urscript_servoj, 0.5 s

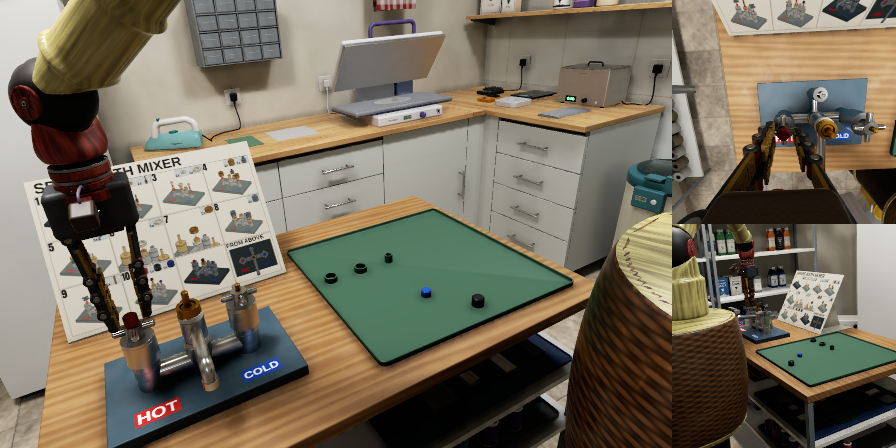R joints -46 45 23 59 0 54 51, 551 536 159, 0 0 -100, -8 -100 0, 29. Torso joints 371. Base. Camera -20 533 486, 78 -46 -42, -54 -84 -7
servoj([-0.7990, 0.7768, 0.3958, 1.0238, 0.0004, 0.9353, 0.8838])
rq_move(199)
set_torso([0.371])
set_base([0.000, 0.000, 0.0000])

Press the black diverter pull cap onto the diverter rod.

servoj([-0.7866, 0.6818, 0.4068, 1.0928, 0.0007, 0.9502, 0.8712])
rq_move(190)
set_base([0.000, 0.000, 0.0003])
